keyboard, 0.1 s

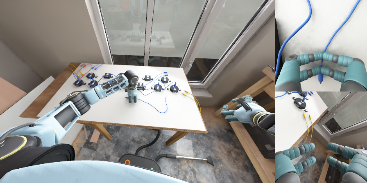R 467 405 243, 16 62 77, 71 -61 35, 26, tips 19 -21 109, 19 21 109, -19 21 109, -19 -21 109. L -38 580 406, 0 100 0, 6 0 -100, 0, tips 19 9 105, 19 -1 107, -19 -6 106, -19 6 106. Base. Head 12 50. Camera 589, 0 77 64, 100 0 0

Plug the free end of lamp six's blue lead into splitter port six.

L> r1 index 0 1 0
